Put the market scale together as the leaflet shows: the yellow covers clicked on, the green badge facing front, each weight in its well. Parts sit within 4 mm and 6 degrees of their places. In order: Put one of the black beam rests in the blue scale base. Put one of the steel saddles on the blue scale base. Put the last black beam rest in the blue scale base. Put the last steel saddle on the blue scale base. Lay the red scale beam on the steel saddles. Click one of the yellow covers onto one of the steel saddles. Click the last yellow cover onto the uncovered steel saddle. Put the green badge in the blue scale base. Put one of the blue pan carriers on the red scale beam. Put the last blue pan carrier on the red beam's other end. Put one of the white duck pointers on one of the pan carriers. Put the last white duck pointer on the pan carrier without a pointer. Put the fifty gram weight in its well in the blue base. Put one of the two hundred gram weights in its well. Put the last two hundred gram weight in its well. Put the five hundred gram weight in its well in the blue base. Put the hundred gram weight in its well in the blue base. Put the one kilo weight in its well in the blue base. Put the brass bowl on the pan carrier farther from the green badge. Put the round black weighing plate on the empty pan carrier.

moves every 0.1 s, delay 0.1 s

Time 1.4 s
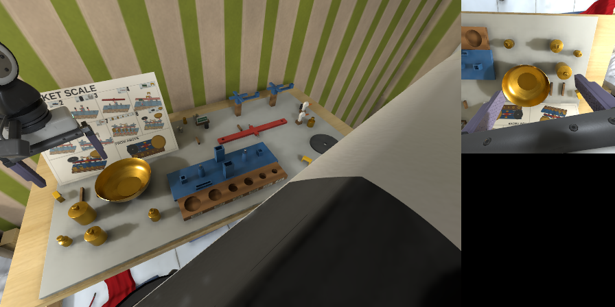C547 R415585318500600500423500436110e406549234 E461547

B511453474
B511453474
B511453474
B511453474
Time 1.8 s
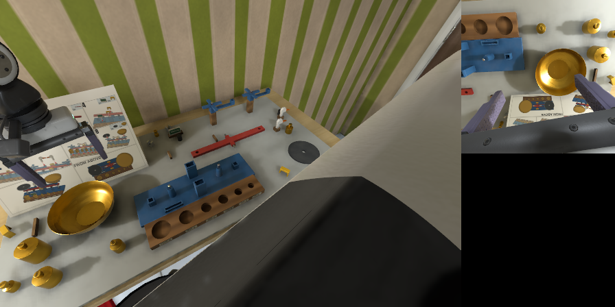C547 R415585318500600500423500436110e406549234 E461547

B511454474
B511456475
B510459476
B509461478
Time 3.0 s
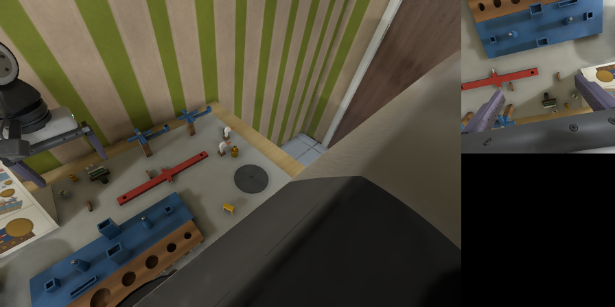C547 R415585318500600500423500436110e404549231 E461547

hold
hold
hold
hold
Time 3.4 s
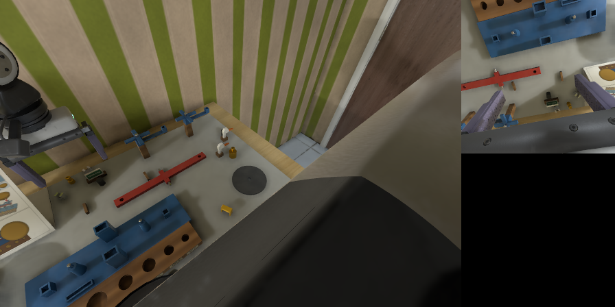C547 R415585318500600500423500436110e404549231 E461547

E501500
E516502
E544505
E579510
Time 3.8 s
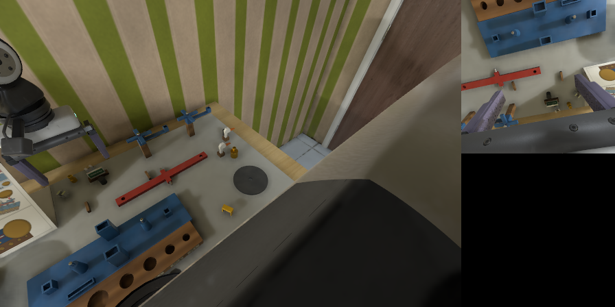C548 R419585323500600500420500440110e404549236 E464548

E608513
E621515
E615514
E589511
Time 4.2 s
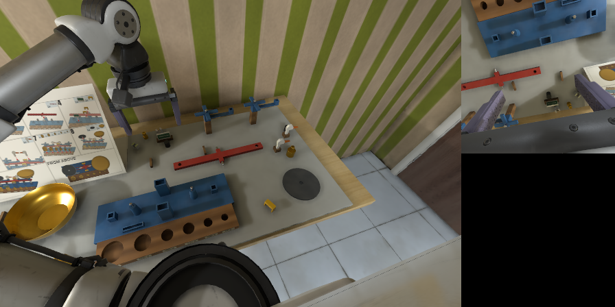C551 R473584351500600500401500486110e418548283 E492551

hold
hold
hold
hold
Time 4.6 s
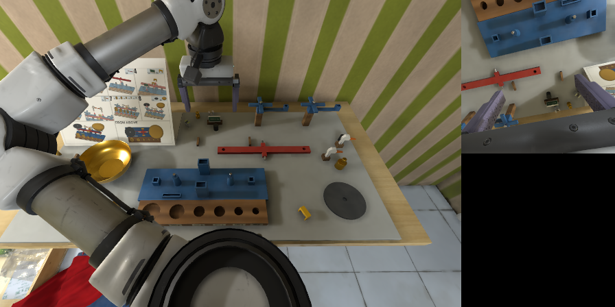C552 R489584354500600500400500499110e426547293 E500552

hold
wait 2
R499509508500500500460
R499519517500500500460
R498532529500500500460
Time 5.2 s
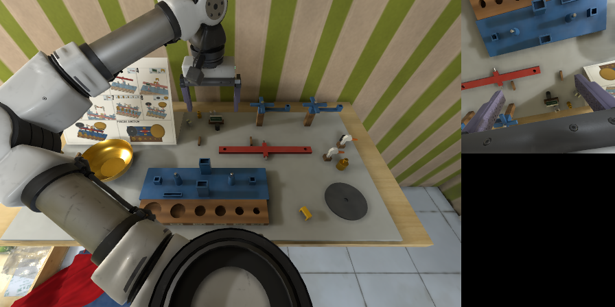C552 R489587357500600500400500500110e426549295 E500552

R498541537
R498547542500500500460
R497549544500500500460
R497550546501500500462
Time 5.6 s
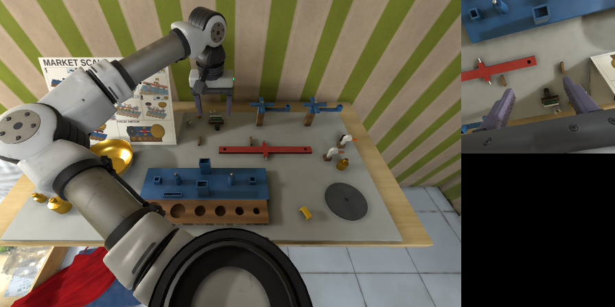C552 R488605373500600498400500500061e430558305 E500552

R497550546
R497549544
R497546541
R498538532
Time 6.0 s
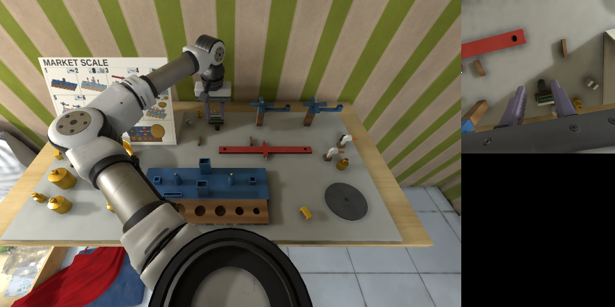C552 R487625390500600499400500500038e437568315 E500552

R499529521
R499516510
hold
R500500501
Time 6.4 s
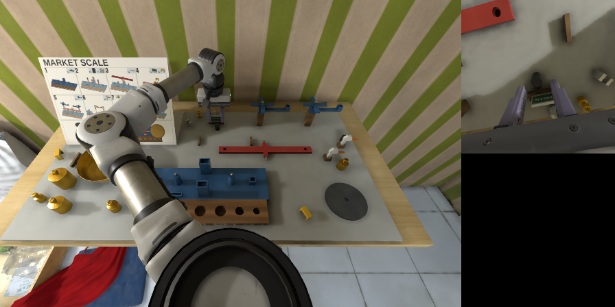C552 R487633395500600499400500500038e440572318 E500552

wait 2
R502509499
R503518499
R502524499
R501521500
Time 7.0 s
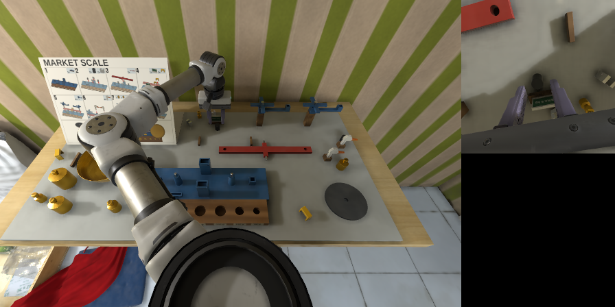C552 R488637395500600500400500500038e440575318 E500552

R500513499
R500505500
hold
R500500500500500500462
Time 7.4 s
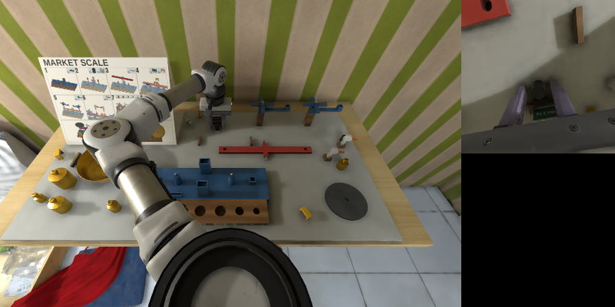C552 R488642395500600500400500500038e440577318 E500552

R500500500
hold
hold
hold
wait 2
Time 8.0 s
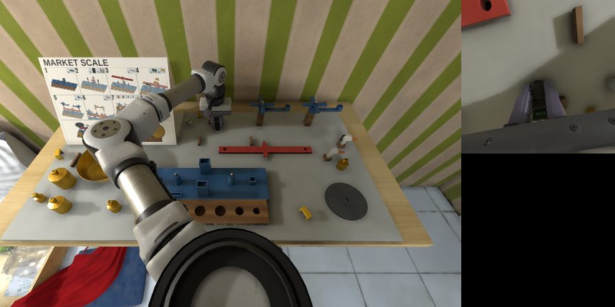C552 R488642395500600500400500500019e440577318 E500552

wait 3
R499493497
R496486492
R491482480
R486484467
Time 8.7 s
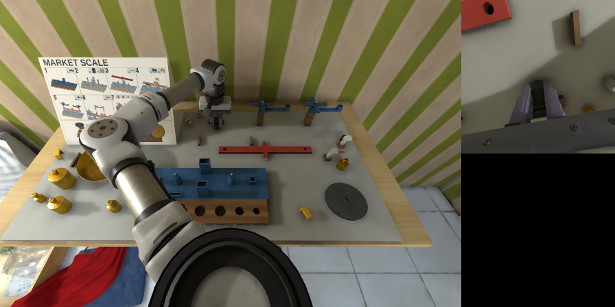C552 R487638393500600500400500500018e437574315 E500552

R480484454
R477483446
R475482442
R475481442
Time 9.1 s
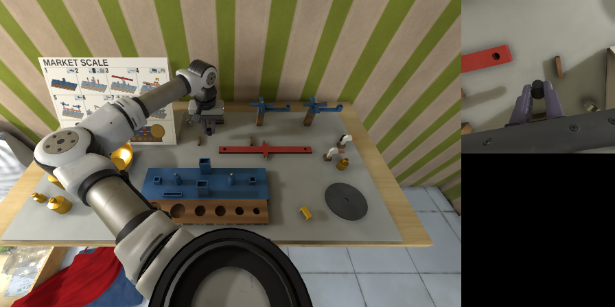C552 R479631375500600501400500500018e424570298 E500552

R475481442
R475482442e476495443
R475482441
R476482443
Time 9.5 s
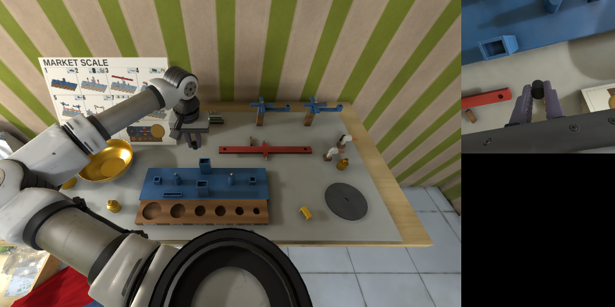C552 R469624352500600501400500500018e414567275 E500552

R478484449
R482488457
R488498471
R493507484
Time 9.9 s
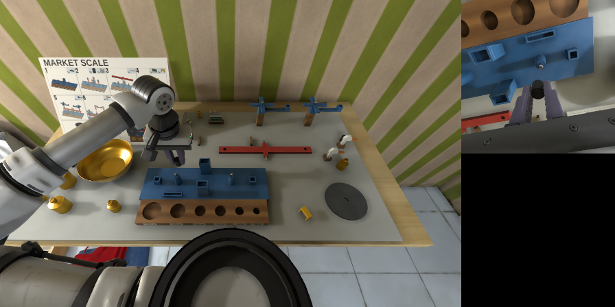C552 R461618332500600501400500500018e411566255 E500552

R497508494
hold
R500500500
hold
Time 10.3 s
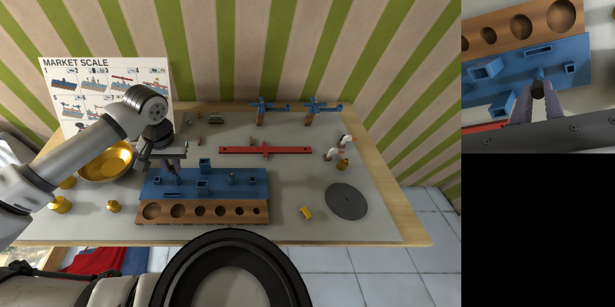C552 R459620330501600500400501500018e410567254 E500552

hold
R500503500
R500506500
R500506500
R500504501
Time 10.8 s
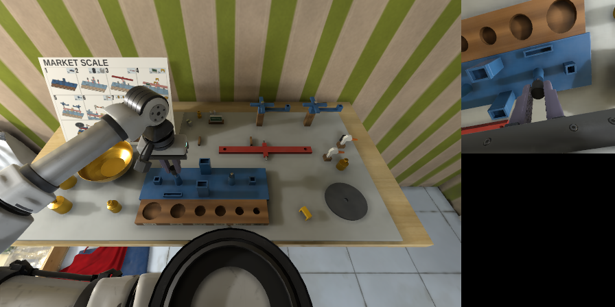C552 R459622330501600500400501500018e410568254 E500552

R500504501
R500505500
R500506500
R500507500
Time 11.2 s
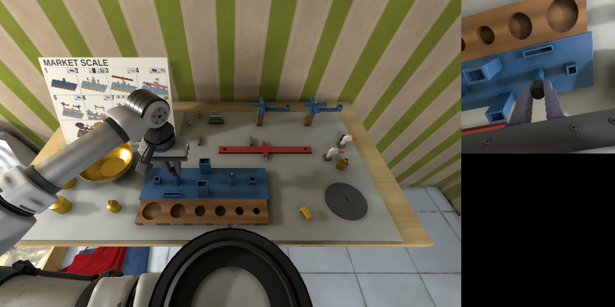C552 R459623330501600500400501500018e410569254 E500552

R500508500
R500508500
hold
hold
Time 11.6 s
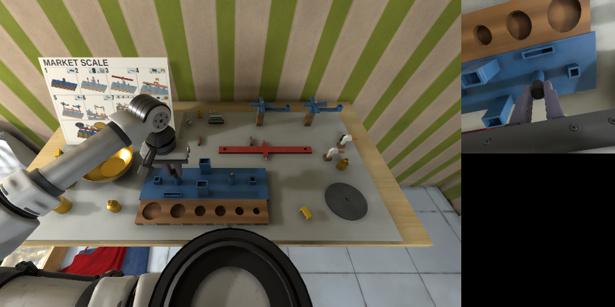C552 R459626330501600500400501500018e410570254 E500552

hold
R500501500500500500514
hold
hold
hold
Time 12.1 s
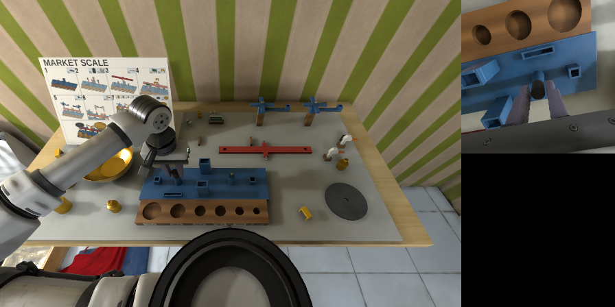C552 R460626330501600500400501500032e410570254 E500552

hold
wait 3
R500490500
R500481502500499500510
R501481512501495500500
